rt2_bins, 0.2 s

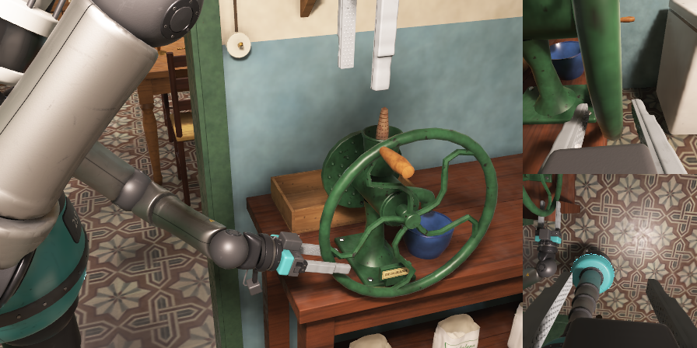R 441 -108 584, 0 0 -100, 0 -100 0, 80. L 520 117 133, 93 5 -35, 6 -100 1, 46. Camera 195 -621 743, 21 86 -46, 97 -25 -3

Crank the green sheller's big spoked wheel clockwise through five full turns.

0 128 128 128 128 128 128 0 144 128 100 125 116 128 141
